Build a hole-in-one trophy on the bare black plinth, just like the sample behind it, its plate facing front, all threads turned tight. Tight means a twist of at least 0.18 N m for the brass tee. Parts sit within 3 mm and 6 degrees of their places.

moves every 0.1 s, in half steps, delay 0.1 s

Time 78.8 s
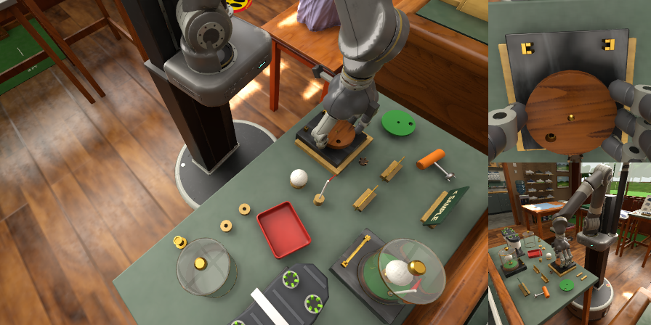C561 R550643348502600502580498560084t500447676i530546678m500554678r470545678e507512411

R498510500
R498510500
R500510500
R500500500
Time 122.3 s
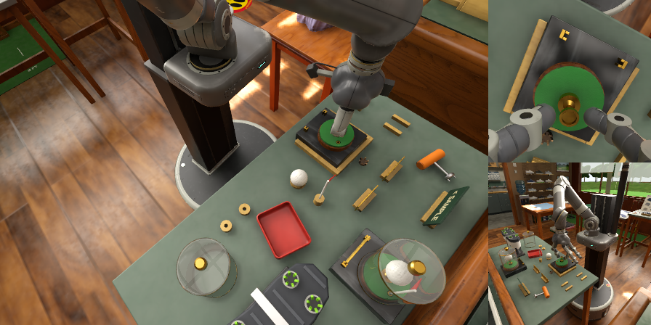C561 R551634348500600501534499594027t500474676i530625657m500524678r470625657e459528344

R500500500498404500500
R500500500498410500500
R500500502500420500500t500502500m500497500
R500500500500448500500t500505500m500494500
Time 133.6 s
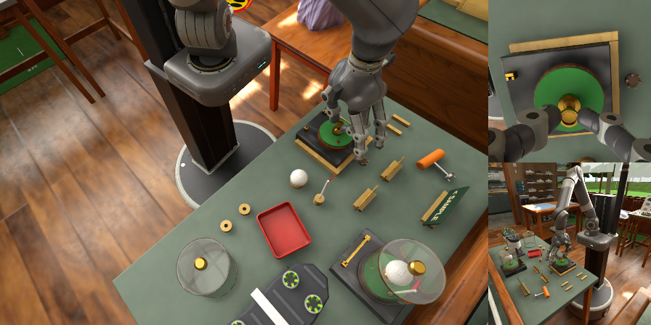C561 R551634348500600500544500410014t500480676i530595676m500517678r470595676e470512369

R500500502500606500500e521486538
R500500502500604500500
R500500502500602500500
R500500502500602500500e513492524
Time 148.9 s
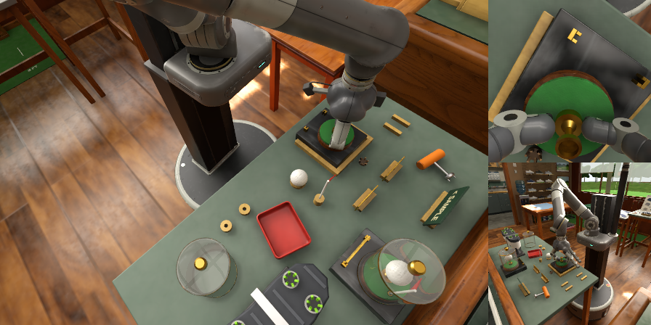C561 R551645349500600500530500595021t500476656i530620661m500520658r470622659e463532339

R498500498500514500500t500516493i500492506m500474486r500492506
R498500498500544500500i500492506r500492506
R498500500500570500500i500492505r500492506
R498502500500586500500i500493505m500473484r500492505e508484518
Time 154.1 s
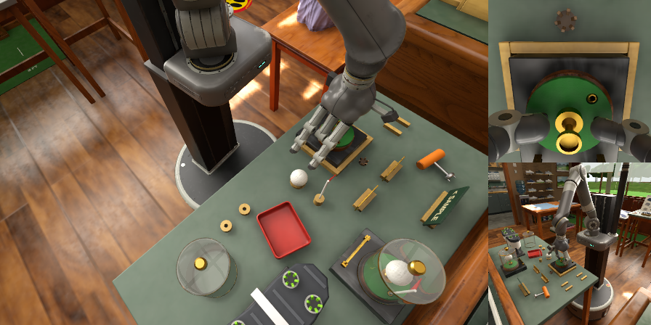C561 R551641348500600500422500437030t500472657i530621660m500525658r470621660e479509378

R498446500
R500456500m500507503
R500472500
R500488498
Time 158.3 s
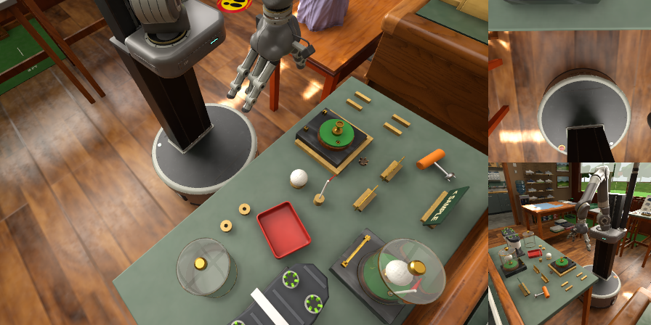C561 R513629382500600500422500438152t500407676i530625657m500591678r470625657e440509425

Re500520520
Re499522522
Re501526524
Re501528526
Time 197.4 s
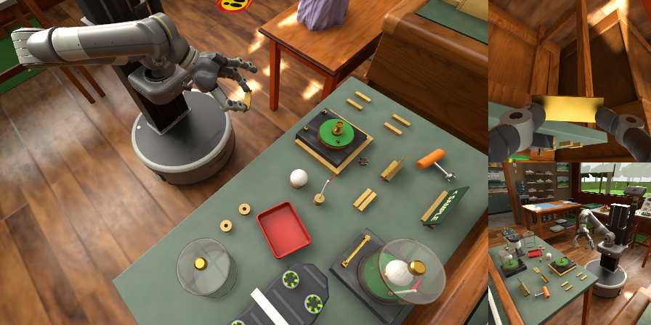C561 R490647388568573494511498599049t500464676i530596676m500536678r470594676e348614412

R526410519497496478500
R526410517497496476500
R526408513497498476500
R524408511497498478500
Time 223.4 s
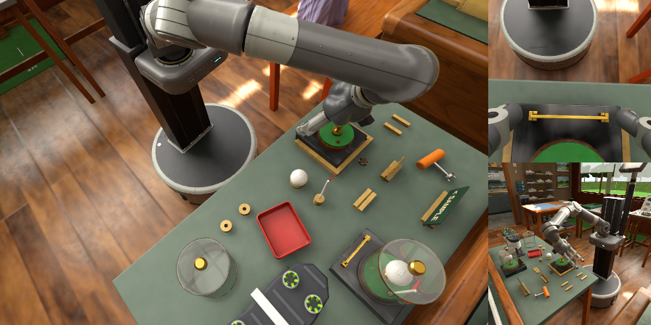C561 R540642360468587539575498566095t500440676i530621660m500558678r470621660e470572368

R500494500i500503497
R504474496i500502498r500505496
R506454490496504500500
R506444484486518500500
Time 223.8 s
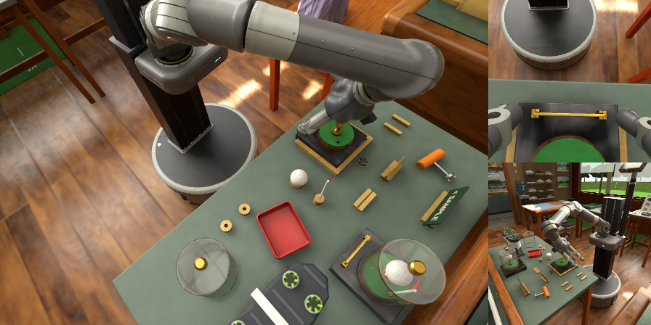C561 R541637359469587538576499565094t500440676i530624657m500558678r470623659e471570370

R502442480478530501500t500499500r500502498
R496450480472542503500e470466513
R496462482466548501500t500505500m500494500
R494466482466550499500t500511500m500488500
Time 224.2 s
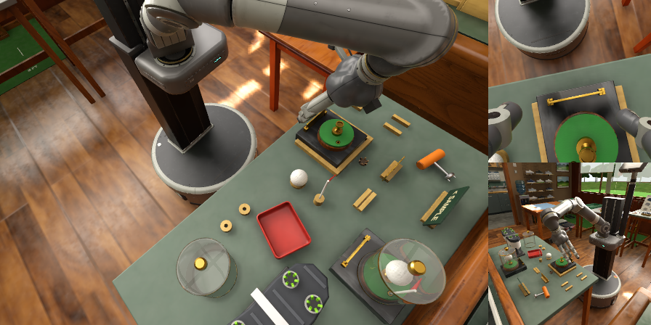C561 R541626354478594527592511537094t500440676i530624657m500557678r470625657e465562374

R494466482468552497500m500488500
R494468480470554493500t500509500m500488500
R492468480472554491500t500510500m500488500e452464519
R490468480474554489500t500511500m500488500
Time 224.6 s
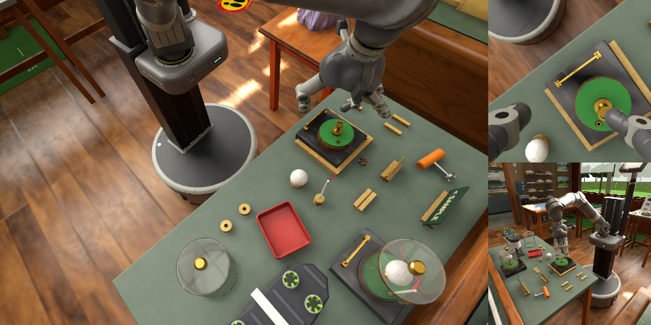C561 R540620350488599512599512499071t500450676i530624657m500545678r470625657e458555378

R491470478476554487500t500511500m500488500
R491470478478554486500t500512500m500488500
R491472478478554484500t500513500m500488500
R489472478480554482500t500513499m500495500e455468533
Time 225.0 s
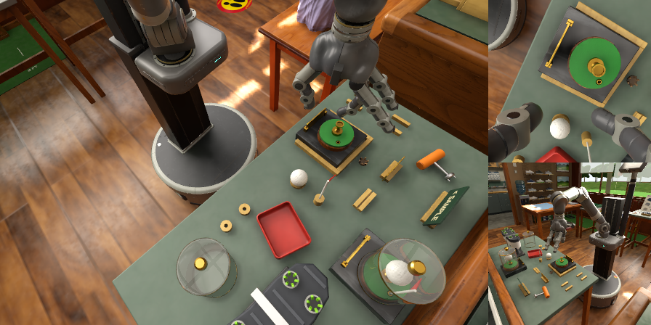C561 R539613345500600497590499457045t500462677i530624657m500530678r470625657e448547383

R489472478481554478500t500507499m500495500e455470535
R489474476483554476500t500506500m500496500
R489474476485554474500t500502499i500500501m500496499r500499501
R491474476487552472500t500501500m500499500
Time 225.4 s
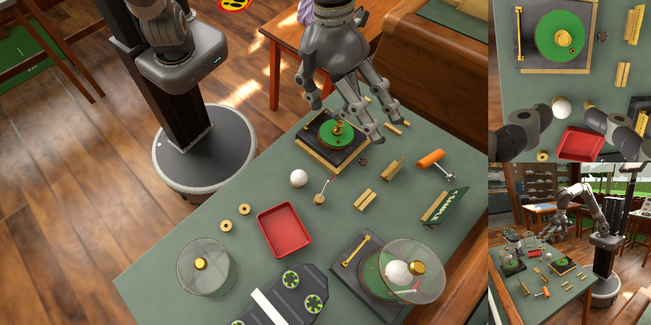C561 R536607339512597480563477426028t500472676i530624657m500524678r470625657e439540392

R489474476489552470500t500502499m500497499
R489474476491550468500t500505499i500496503m500492498r500497503
R489474476493550466500t500499500i500500499m500500501r500500499e477476553
R489476476493548464500t500503499i500499501m500496499r500499501e481478558
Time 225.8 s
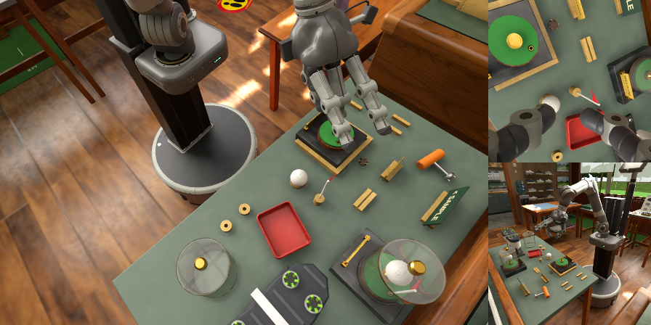C561 R534601333523591465521460411021t500475675i530622659m500519677r470624658e433533404

R489476476493548462500t500500501i500503498m500504501r500501499
R491474476495546460500r500504496
R491476476497542460500r500503497
R491480478499536462500r500503497e526484579
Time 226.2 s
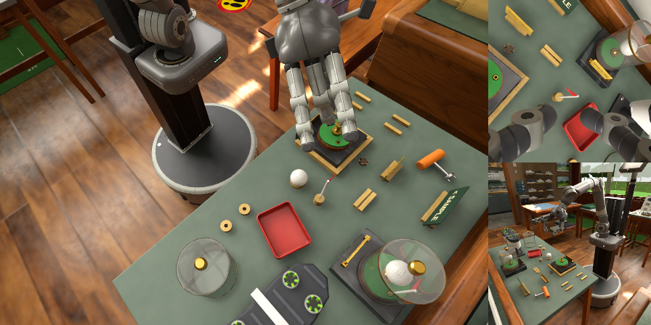C561 R532596327534580451475457413023t500475676i530625657m500521678r470622659e431528418

R494482484499530466500r500504496e548488587
R494482484501530466500r500504496e556494583
R493480478501532460500e546500567
R493474474501534454500e527502549
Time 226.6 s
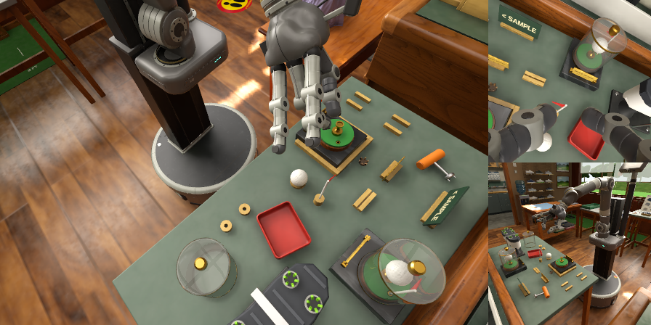C561 R531591323541570442444469423024t500475676i530625657m500522678r470622659e439526436

R489472474501532456500r500503497
R491472474501524464500
R493472476501514474500r500503497
R494476480500508486500
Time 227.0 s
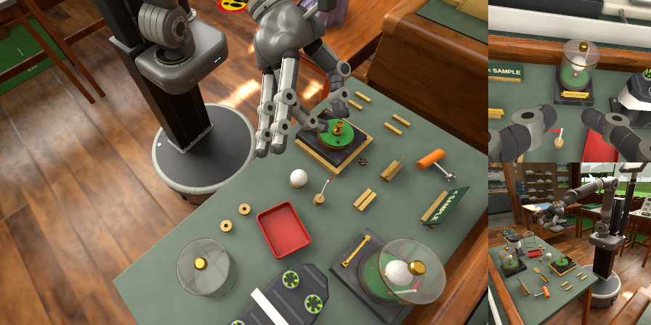C561 R529584316548557433422493438024t500475676i530625657m500522678r470621660e443526444

R498488490
R500498498r500503497
hold
hold
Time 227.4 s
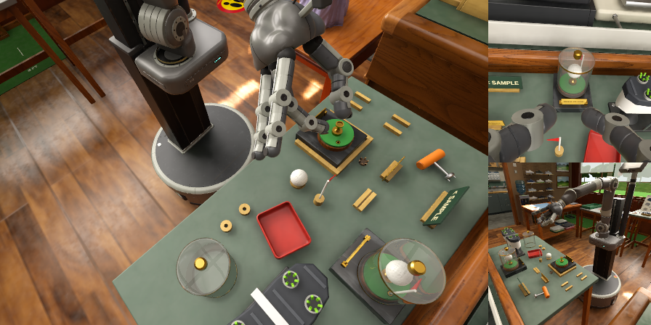C561 R528582315548556432421494439024t500475676i530625657m500522678r470620661e443526443

R500502500r500503497
R500508500e500508500
R500518500r500503497e500518500
R500528500r500503497e500528500
R500536500r500503497e500536500
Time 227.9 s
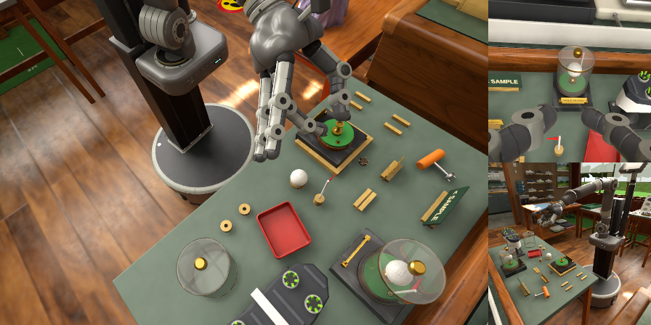C561 R528584315548556432421494439024t500475676i530625657m500522678r470619662e443528443

R500544500r500503497e500540498
R500550500r500503497e498540496
R500546500r500504496e498540498
R500540500e500540500
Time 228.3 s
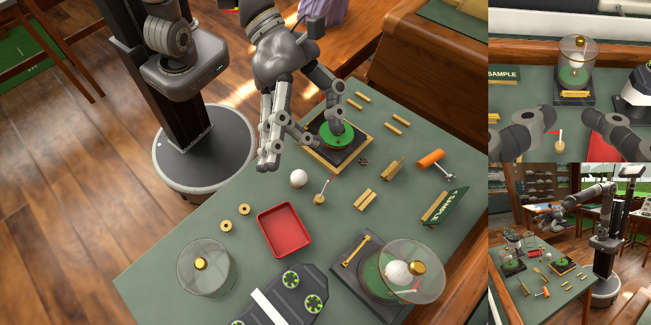C561 R528594315548556432421494439024t500475676i530625657m500522678r470616664e442536443

R500538500r500506495e500540500
R500540500e500540500
R500540500e500540500
R500538500r500505496e500540500
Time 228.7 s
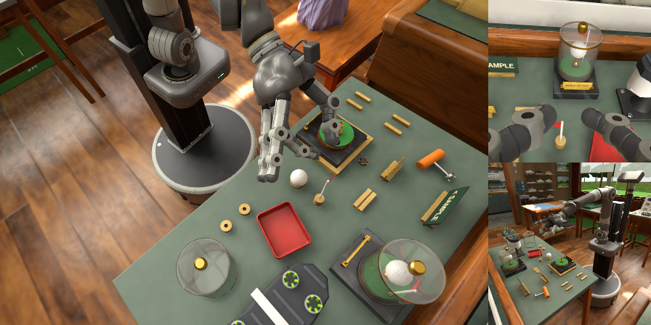C561 R528604315548556432421494439024t500475676i530625657m500522678r470617664e442546443

R500540500r500505496e500540500
R500538500r500505496e502540500
R500540500r500505496e500540500
R500540500e500540500
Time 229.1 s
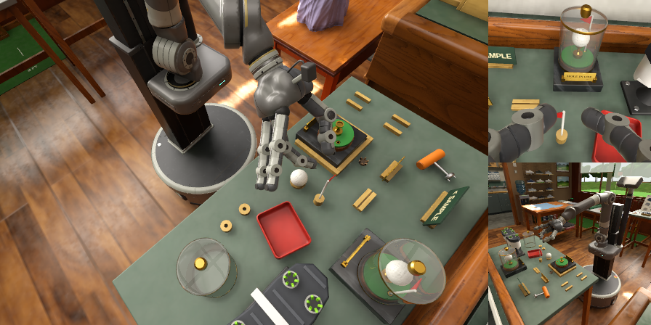C561 R528614315548556432421494439024t500475676i530625657m500522678r470622659e442557443

R500538500e500540500
R500536500r500502498e500540502
R500540500e500540500
R500540500e500540500
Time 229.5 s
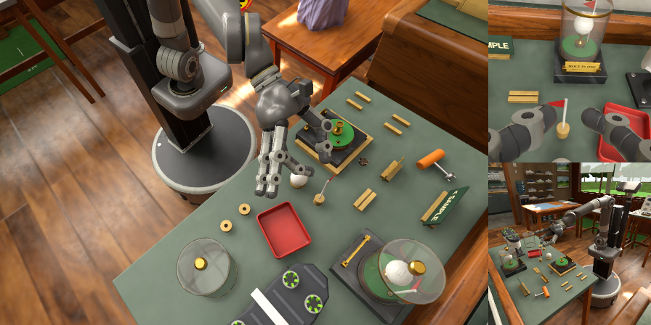C561 R528621315548556432421494439024t500475676i530625657m500522678r470623659e442564443

R500540500e500540500
R500540500e500540500
R500540500e500540500
R500536500e500540502
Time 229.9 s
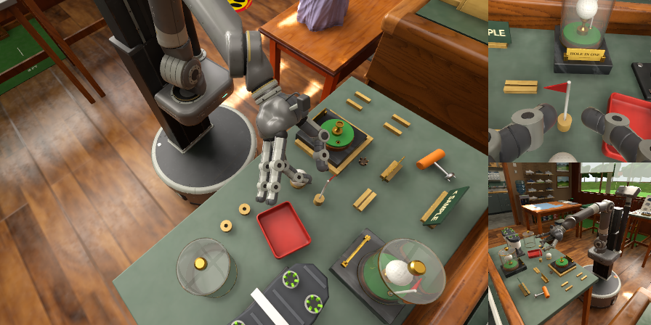C561 R528631315548556432421494439024t500475676i530625657m500522678r470623659e442573443

R500528500e502540504
R498518500e502530504
R498510500e500514502
R500504500e500502500
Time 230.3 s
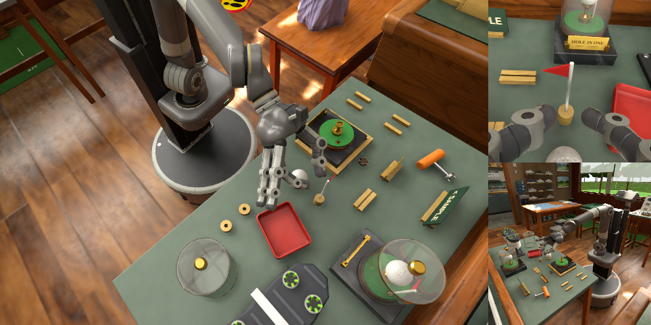C561 R528637315548556432421494439024t500475676i530625657m500522678r470623659e443581443

hold
hold
hold
R510502490502500498500
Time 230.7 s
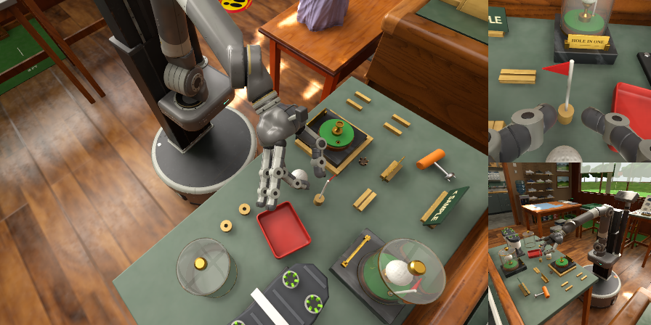C561 R528637315548556432421494439024t500475676i530625657m500522678r470623659e443581443

R518504480
R516502478
R514498482e455502439
R514496482498498498500e469504447
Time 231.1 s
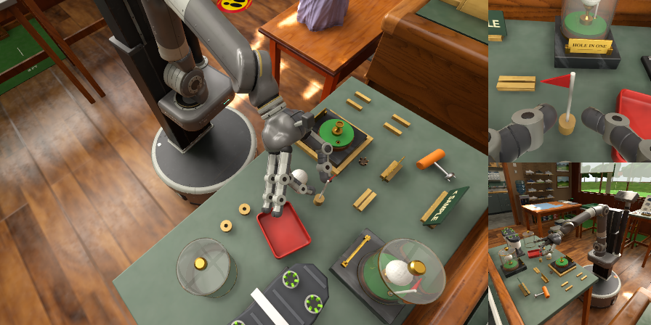C561 R531637311548556433421495439024t500475676i530625657m500522678r470623659e438581434

R518500482e481506456
R506502488e493504476
R502500496
hold
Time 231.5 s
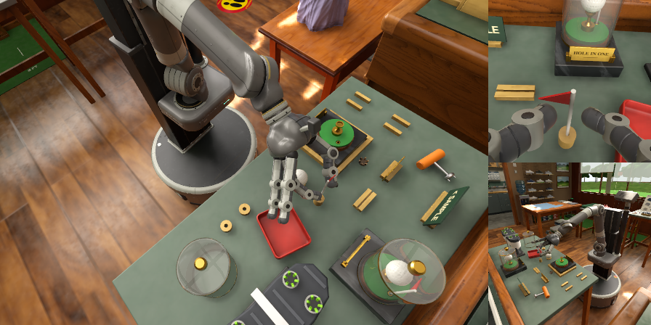C561 R534637308549556433421495438024t500475676i530625657m500522678r470623659e433582425

Rt500503500m500498500r500502498
Rt500505500m500496500
Rt500505500
Rt500505500m500496500
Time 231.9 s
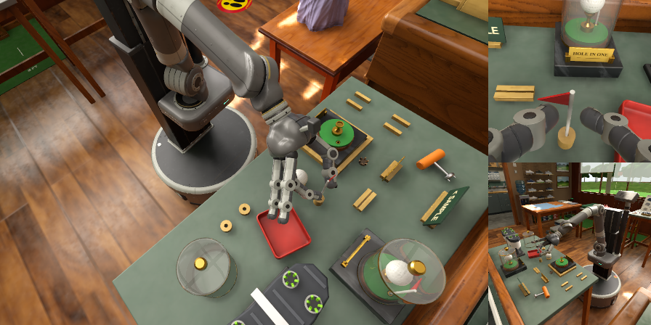C561 R534637308549555433421495439019t500478676i530625657m500520678r470622659e433582425

Rt500505500m500496500
Rt500505500m500496500
Rt500505500m500496500
Rt500505500m500496500
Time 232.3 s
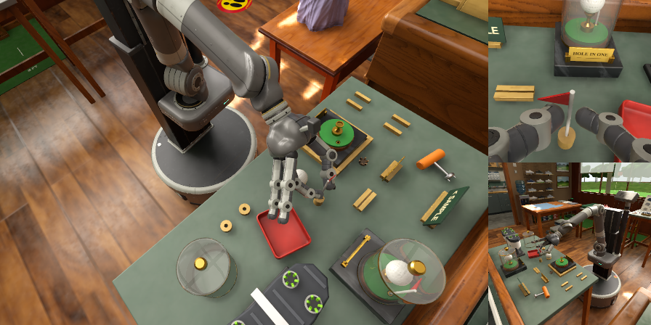C561 R534637308549555433421495439009t500483676i530625657m500515678r470622659e433582425

Rt500505500m500496500
Rt500505500m500496500
Rt500505500m500495500
Rt500502499m500496499r500502498
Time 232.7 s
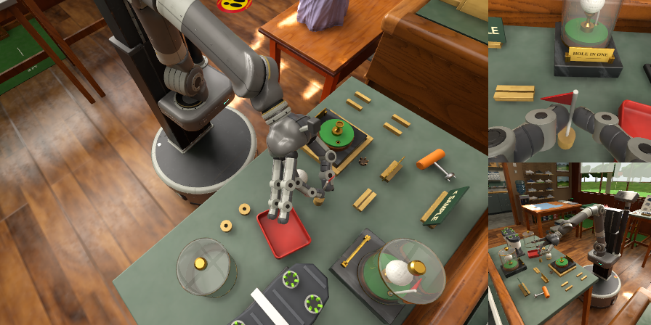C561 R534637308549555433421495438001t500488676i530625657m500512678r470622659e433582425

Rt500505497i500497503m500491496r500499500
Rt500508495i500492507m500487493r500495504
Rt500508496i500491508r500493506
Rt500509496i500491507m500487494r500494505
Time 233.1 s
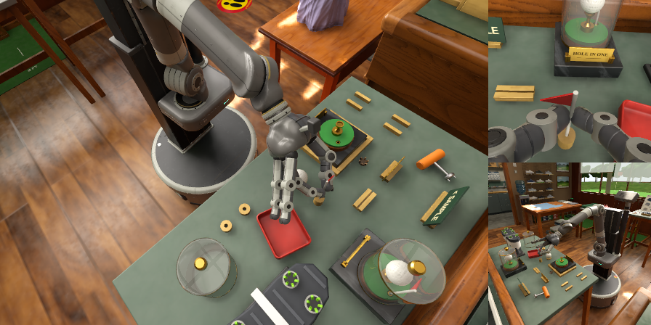C561 R534637308549555433421495439000t500489675i530621661m500511678r470616664e433582425

R500490500i500491507m500487495r500495503
R500476500i500492505r500495503
R500470500i500492505r500497502
R500470500
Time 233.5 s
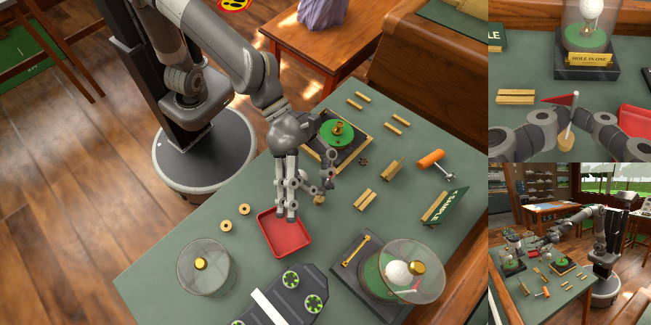C561 R534634308549555433421496439000t500489675i530610669m500511678r470605672e433582426

R504466506i500493504
R508462516
R517462532t500508497i500494503
R523466547500502500500
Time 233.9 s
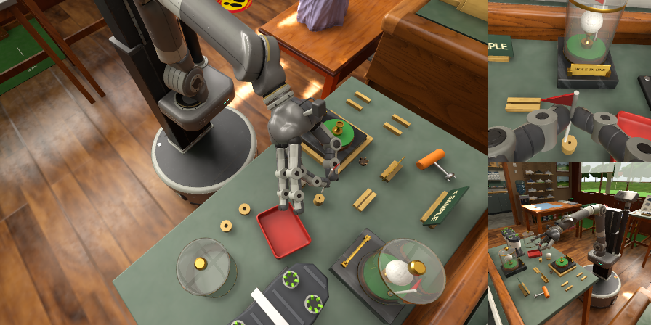C561 R536625312549555433421496438000t500489675i530602673m500511678r470605672e436581432

R531468559i500496502e558500583
R538468573498500500500i500496502e546506583
R538474579498500500500e534508579
R538482581e517508562
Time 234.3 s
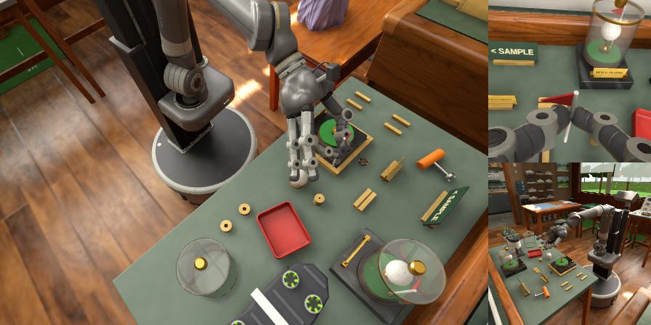C561 R544618327549555432421495439000t500489676i530597675m500511678r470605672e447582450

R534494571500502500500e501506544
R529506557e497504530
R521514540500500500500i500498500e496502520
R510520520e494500508
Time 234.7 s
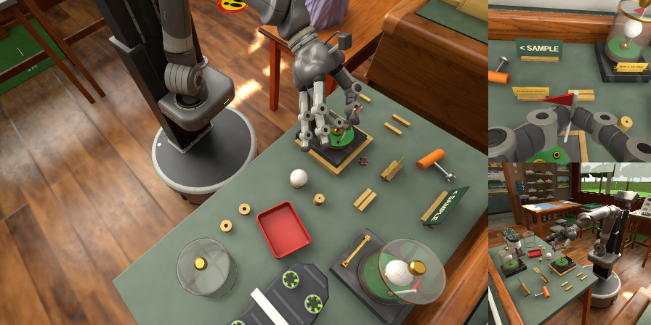C561 R550619340548554431420495440000t500489676i530596676m500511678r470605672e447583457

R502520506e496500500
R502510500e498500498
Re498500498
hold
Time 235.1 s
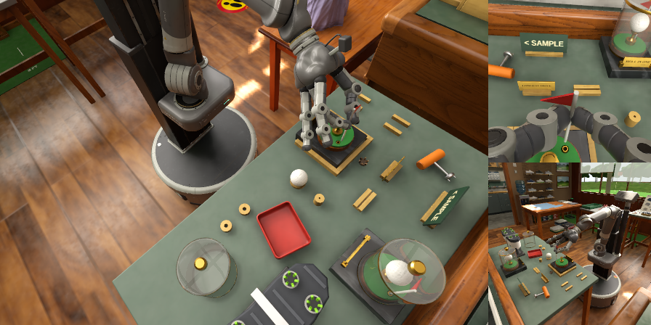C561 R550622341549554431420495440000t500489676i530594676m500511678r470606672e446583458

hold
R498502500
R498506502
R496508502e492498498
R496508504500500502500e490496494
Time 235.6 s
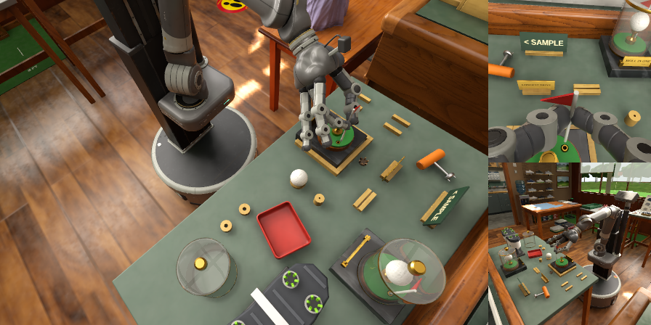C561 R550622342549554431420495440000t500489676i530594676m500511678r470606672e446583458

R496508504e492498496
R498510502e494498496
R498510500e496498494
R500510500e496498494
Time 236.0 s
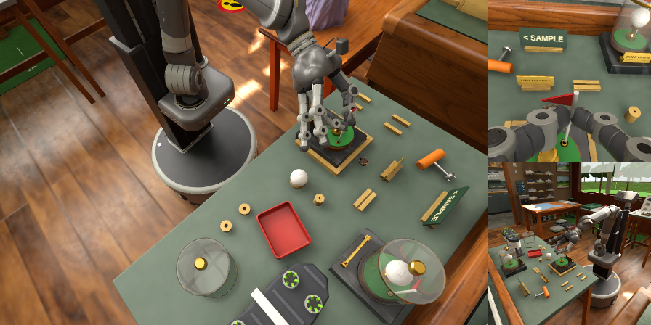C561 R549624342548555431420494440000t500489676i530594676m500511678r470606672e444583457

R500510502e496500494
R500510500
R500510500
R500510500
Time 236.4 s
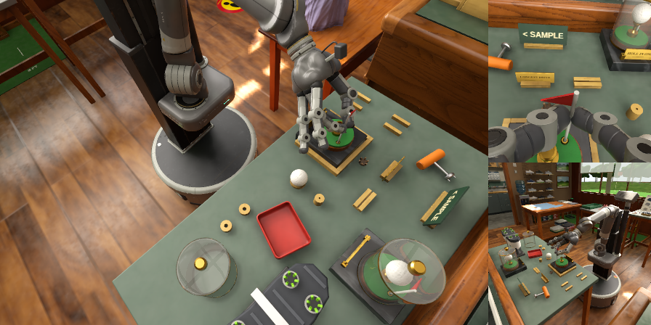C561 R549627342548555431420494440000t500489676i530594676m500511678r470606672e444582456

R500510500
R500510500
R500510500
R500510500
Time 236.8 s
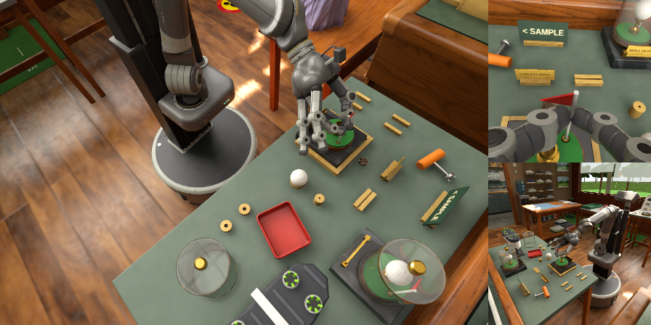C561 R549629342548555431420494440000t500489676i530594676m500511678r470606672e444582456

R500508500
hold
hold
hold
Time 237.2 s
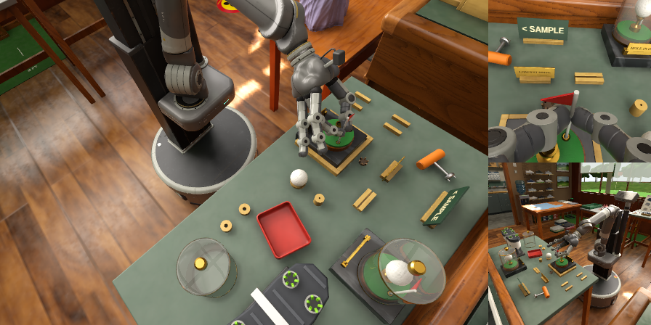C561 R549630342548555431420494440000t500489676i530594676m500511678r470606672e444582457

Rt500504498m500492497r500501499
Rt500501500m500499500r500501500
Rt500499500m500501500
Rt500497500m500503500r500502499
Rt500496500m500503500
Rt500491500i500507497m500507500r500505497
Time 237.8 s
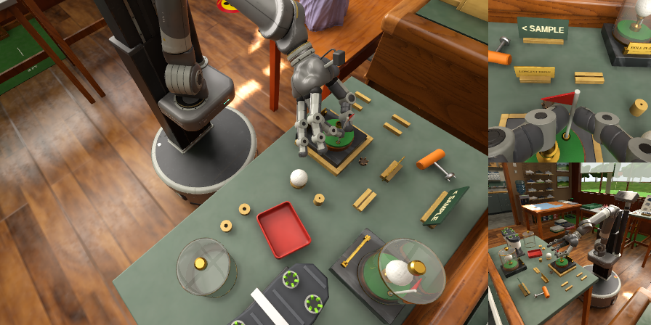C561 R549630342548555431420494440003t500487676i530594676m500513678r470606671e444582457

Rt500490500i500518490m500508500r500511492
Ri500520489r500513490
Ri500519488
Ri500514490r500509493
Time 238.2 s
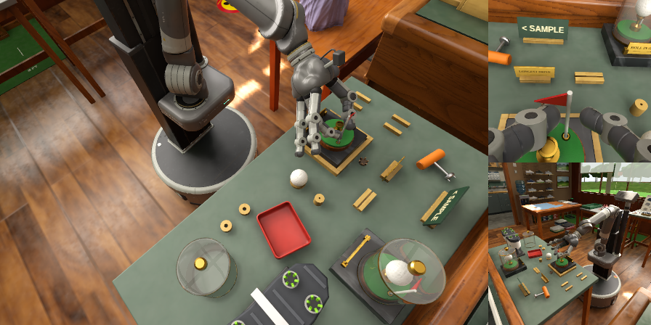C561 R549630342548555431420494440020t500478676i530612667m500521678r470614666e444582456

Ri500510492r500509492
Rr500509492
Rr500505496
Rr500505496
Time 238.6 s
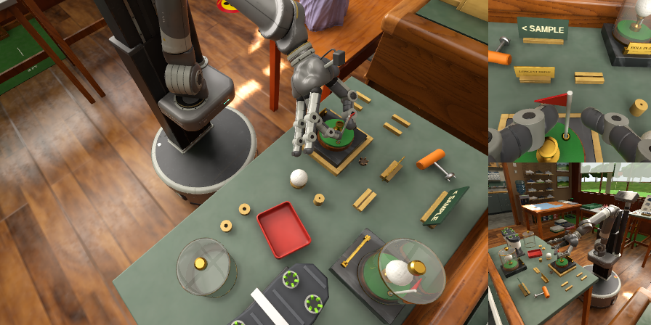C561 R549630342548555431420494440022t500477676i530623658m500522678r470620661e444582456

Ri500501499r500505496
R494500506r500502498
R486500520
R479496530t500492500m500507500
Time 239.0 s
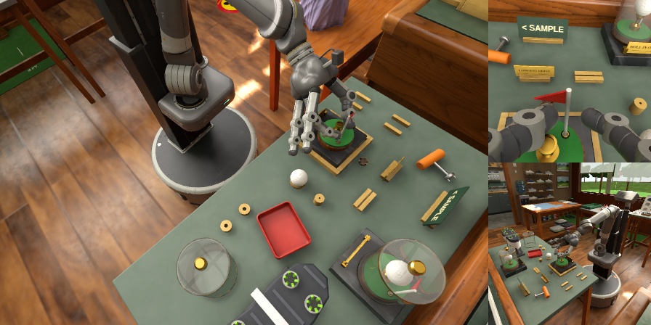C561 R548630343548555431420494440022t500476676i530624657m500522678r470624657e444583457

R475492525502502500500t500484500m500516500e479502526
R468488511504502502500t500483500m500517500e476500511
R458484493506504504500e478498501
R447484475510506504500e482496492
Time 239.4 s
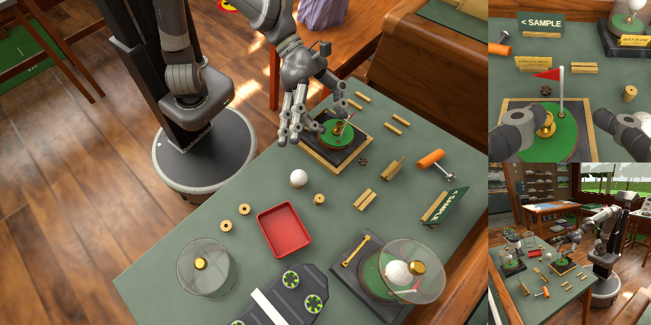C561 R542628347547556432420495441050t500463676i530625657m500536678r470624657e439583463

R437492455512508504500
R433508442514508506500
R437524437514508508500
R447538439514508508500
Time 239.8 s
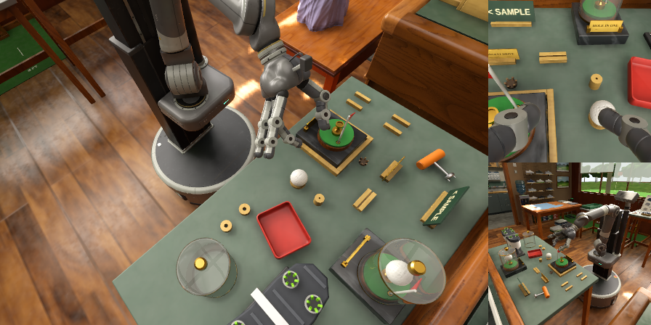C561 R526629335540565435416497445057t500459676i530625657m500539678r470624657e437582456

R461548449512508506500
R477546461508508504500
R491536478
R498524488
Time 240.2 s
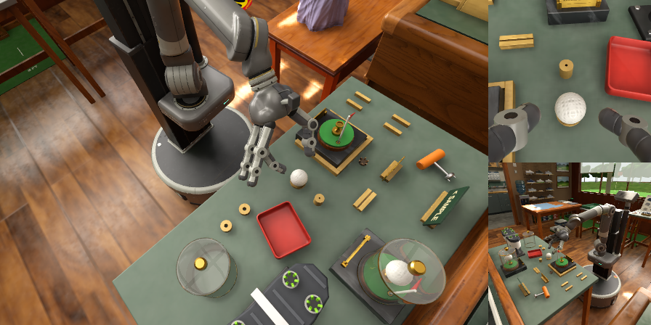C561 R521639326534571438414497449057t500459676i530625657m500539678r470624657e437581448

hold
hold
R500500502
hold
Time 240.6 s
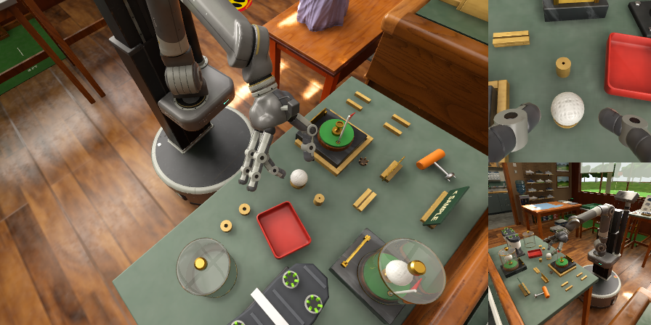C561 R521640326534570438414497449057t500459676i530625657m500539678r470624657e437581447

R504508496
R508520490
R508530486
R508532486
